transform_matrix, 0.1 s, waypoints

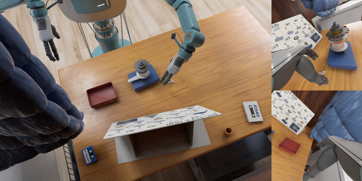R 501 -118 297, 0 0 -100, 100 0 0, 96, tips 15 -12 123, 21 106 124, 4 106 125. L 573 343 67, -12 -29 -95, -85 53 -6, 76, tips 15 -1 125, 24 -92 125, 7 -92 125. Base. Camera 1124 234 988, -47 -5 -88, 9 99 -11
right matrix: 0.000 1.000 0.000 0.501 1.000 0.000 -0.001 -0.118 -0.001 0.000 -1.000 0.297; gripper: 0.096; thumb: 0.015 -0.012 0.123; index: 0.021 0.106 0.124; middle: 0.004 0.106 0.125
left matrix: -0.520 -0.846 -0.116 0.573 -0.797 0.529 -0.291 0.343 0.308 -0.058 -0.950 0.067; gripper: 0.076; thumb: 0.015 -0.001 0.125; index: 0.024 -0.092 0.125; middle: 0.007 -0.092 0.125
base: 0.000 0.000 0.000

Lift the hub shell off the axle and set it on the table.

right matrix: 0.000 1.000 -0.001 0.502 1.000 0.000 -0.001 -0.118 -0.001 -0.001 -1.000 0.298
left matrix: -0.480 -0.866 -0.140 0.571 -0.787 0.495 -0.368 0.338 0.388 -0.066 -0.919 0.069; thumb: 0.016 -0.001 0.125
